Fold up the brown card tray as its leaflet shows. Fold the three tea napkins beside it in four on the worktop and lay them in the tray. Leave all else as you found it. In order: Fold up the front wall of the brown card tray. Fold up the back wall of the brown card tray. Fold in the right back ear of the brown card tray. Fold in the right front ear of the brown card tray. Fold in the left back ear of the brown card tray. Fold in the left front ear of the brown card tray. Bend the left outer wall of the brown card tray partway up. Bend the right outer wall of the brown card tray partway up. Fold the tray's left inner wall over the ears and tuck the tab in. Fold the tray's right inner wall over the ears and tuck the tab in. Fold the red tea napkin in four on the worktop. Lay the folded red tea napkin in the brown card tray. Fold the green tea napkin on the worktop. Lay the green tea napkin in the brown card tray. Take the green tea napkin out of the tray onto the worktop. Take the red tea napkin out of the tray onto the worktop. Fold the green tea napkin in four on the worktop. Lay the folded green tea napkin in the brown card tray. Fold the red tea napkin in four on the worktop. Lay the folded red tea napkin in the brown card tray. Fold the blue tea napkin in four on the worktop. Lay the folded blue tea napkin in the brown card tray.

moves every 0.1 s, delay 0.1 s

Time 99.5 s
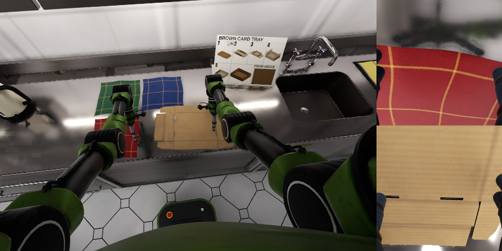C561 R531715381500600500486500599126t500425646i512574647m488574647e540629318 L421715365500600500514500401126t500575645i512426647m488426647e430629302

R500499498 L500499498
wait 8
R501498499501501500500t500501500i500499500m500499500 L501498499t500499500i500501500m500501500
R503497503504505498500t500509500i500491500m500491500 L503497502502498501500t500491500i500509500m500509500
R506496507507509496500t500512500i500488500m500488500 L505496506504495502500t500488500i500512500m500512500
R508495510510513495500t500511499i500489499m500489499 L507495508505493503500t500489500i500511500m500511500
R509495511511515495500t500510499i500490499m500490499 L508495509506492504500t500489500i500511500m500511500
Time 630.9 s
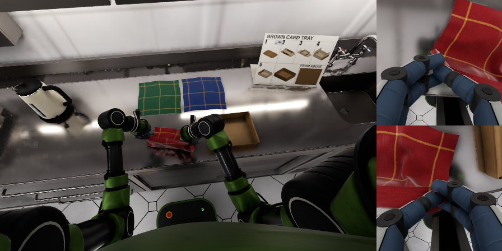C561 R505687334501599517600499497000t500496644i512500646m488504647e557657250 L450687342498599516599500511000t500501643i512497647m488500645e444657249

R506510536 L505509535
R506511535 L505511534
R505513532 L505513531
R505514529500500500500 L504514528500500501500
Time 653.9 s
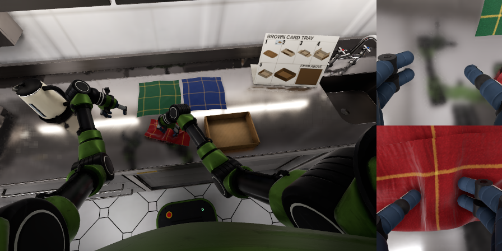C561 R475716359500600500599500483043t500470646i512530647m488529647e538652282 L407692375499599514599499511060t500539646i512462646m488462647e425642286

Rt500505500i500495500m500495500
R502503498t500505500i500495500m500495500
Rt500505500i500495500m500495500
Rt500505500i500495500m500495500
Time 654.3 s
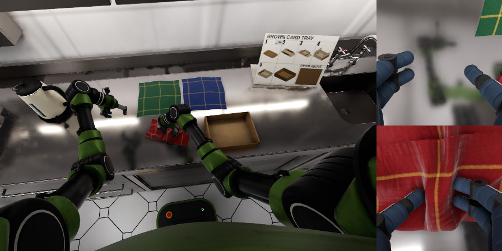C561 R475716359500600500599500483033t500474646i512525647m488524646e538652282 L407692375499599514599499511060t500539646i512462646m488462647e425642286

Rt500505500i500495500m500495500
Rt500505500i500495500m500495500
R501502498t500505500i500495500m500495500
Rt500504500i500495500m500495500
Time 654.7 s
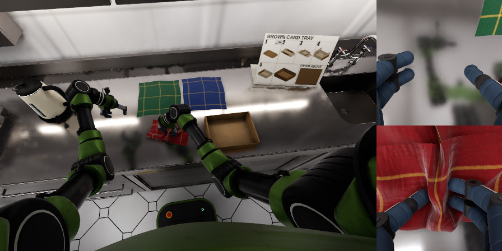C561 R475716359500600500599500483020t500481645i512518647m488518647e538652282 L407692375499599514599499511060t500539646i512462646m488462647e425642286

Rt500505500i500495500m500495500
Ri500495500m500495500
R502503499t500504500i500495500m500495500
Rt500504500i500495500m500495500
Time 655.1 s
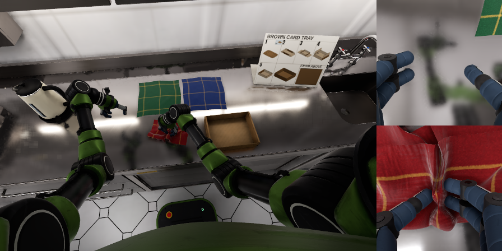C561 R475716359500600500599500483010t500485645i512513647m488512647e538652282 L407692375499599513599499511060t500539646i512462646m488462647e425642286

R502502499t500505500i500495500m500495500
Rt500505500i500495500m500495500
Rt500503500i500494500m500494500
Rt500500499i500493499m500493499
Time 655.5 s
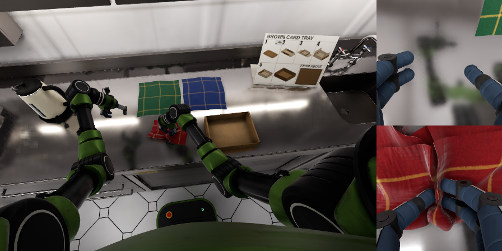C561 R475716359500600500599500483003t500489646i512509647m488509647e538652282 L407692375499599514599499511060t500539646i512462646m488462647e425642286

Rt500500499i500493499m500498499
Rt500503499i500497499m500497499
Rt500515494i500490495m500490495
R501502498t500525487i500482490m500481490
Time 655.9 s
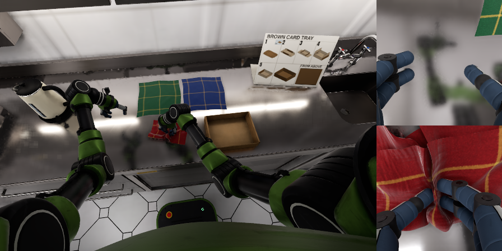C561 R475716359501600500599499483003t500486646i512506647m488507647e538652282 L407692375499599514599499511060t500539646i512462646m488462647e425642286

Rt500531481i500476486m500475486
R501502498
hold
Rt500529483
R501503498
hold
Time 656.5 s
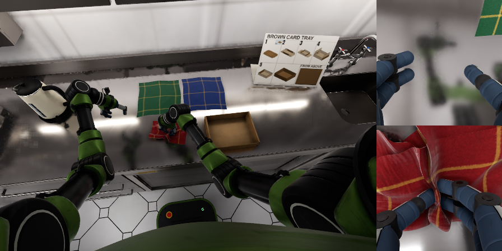C561 R475716359501600500599499483000t500489645i512505647m488506646e538652282 L407692375499599514599499511060t500539646i512462646m488462647e425642286

hold
hold
R501502498
hold
hold
R501503498
hold
hold
R502502498
hold
hold
R501503498
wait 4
R501502498
hold
hold
hold
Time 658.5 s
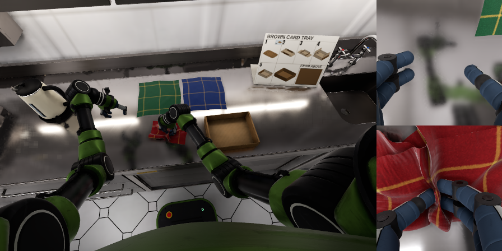C561 R475716359501600500599499483000t500489645i512505647m488506646e538652282 L407692375499599513599499511060t500539646i512462646m488462647e425642286

R502500498 L501497499
R502494498e500491501 L501491499e500491501
R501484498e500482501 L501481499e500482501
R501473499e500474501 L501472499e500474501
R501467499e499471501 L501467498e500471501
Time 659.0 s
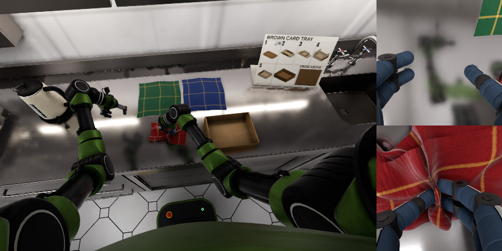C561 R477714358501600500599499484000t500489645i512505647m488505646e540650281 L409689373499599514599499511060t500539646i512462646m488462647e427641284

R501468499e499471502 L501468498e500470501
R501473499e499471502 L501473498e500471501
Re499477502 L501482499e500477501
hold
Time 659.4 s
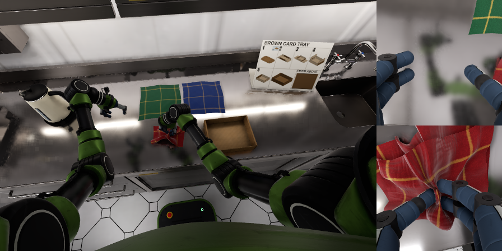C561 R475712358501600500599499483000t500489645i512505647m488505646e537649281 L407688374499599514599499511060t500539646i512462646m488462647e424640285

R501497499
hold
hold
R502494499
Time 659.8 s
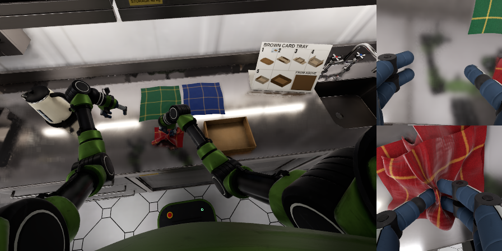C561 R472716358501600500599499484000t500489645i512505647m488505646e536651282 L404691373499599513599499512060t500539646i512462646m488462647e423641284

R502488499
R503483499501499500500
R503479499501498501500
R503476499
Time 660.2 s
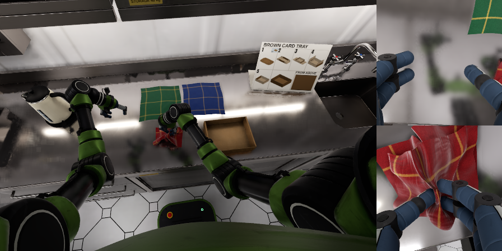C561 R473712358501600500599499485000t500489645i512505647m488505646e536651282 L404691373499599513599499512060t500539646i512462646m488462647e423641284

R503472499500498500500
R504470499500498500500
R504468499500498500500
R504468499501497500500
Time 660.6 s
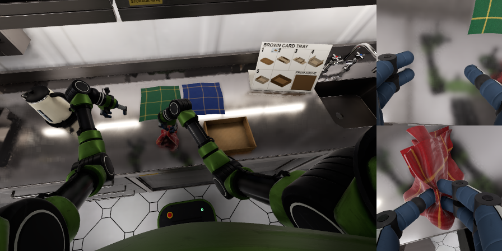C561 R474704358500600501599500487000t500489645i512505647m488505646e536651281 L404691373499599513599499512060t500539646i512462646m488462647e423641284

R504469498
R504471498501498500500
R504474499500498500500
R503477499
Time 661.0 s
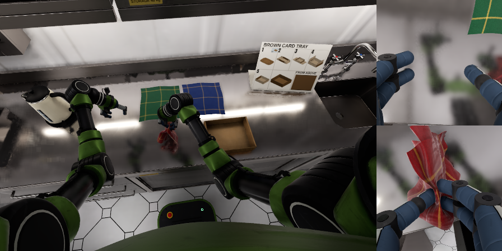C561 R474695358500600502599500489000t500489645i512505647m488505646e537651281 L404691373499599513599499512060t500539646i512462646m488462647e423641284

R503480499
R502486499500499500500
hold
hold
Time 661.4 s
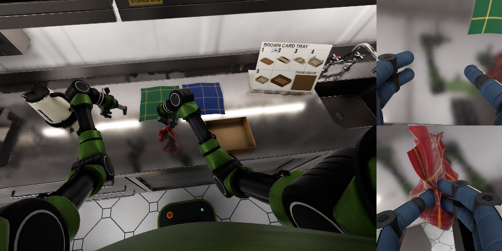C561 R475689358500600502600500491000t500489645i512505647m488505646e536651282 L404691373499599513599499512060t500539646i512462646m488462647e423641284

hold
hold
hold
hold
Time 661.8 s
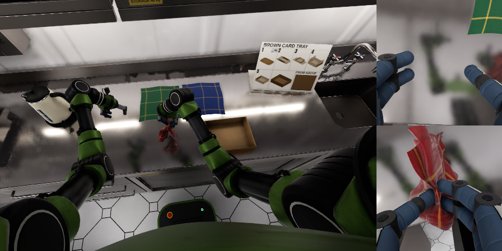C561 R475689358500600502600500491000t500489645i512505647m488505646e536651282 L404691373499599513599499512060t500539646i512462646m488462647e423641284

hold
hold
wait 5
R497500498501499503500
R492501498501499506500
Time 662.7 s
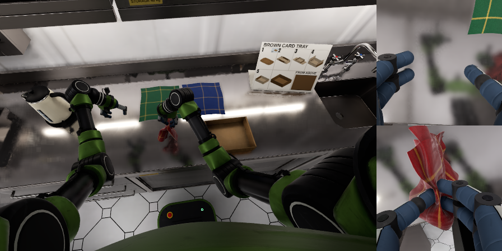C561 R475689358500600502600500491000t500489645i512505647m488505646e536651282 L404691373499599513599499512060t500539646i512462646m488462647e423641284

R486503498501498510500
R482504498500497512500
R478505498500496514500
R475505497500496515500
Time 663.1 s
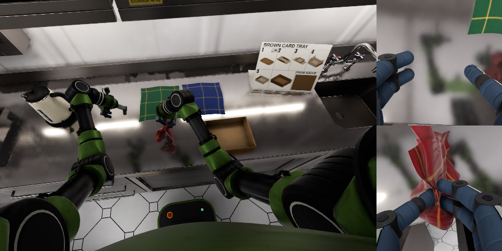C561 R471690357492600502599508493000t500489645i512505647m488505646e537651282 L404691373499599513599499512060t500539646i512462646m488462647e423641284

R474506497501496516500
R473505497501496517500
R475505497500496516500
R477504497500496515500
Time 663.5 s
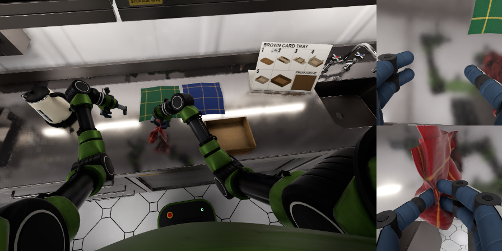C561 R463692357476597502597524497000t500489645i512505647m488505646e537651281 L404691373499599513599499512060t500539646i512462646m488462647e423641284

R480504497500497513500
R483504498500498511500
R489502498500499508500
hold
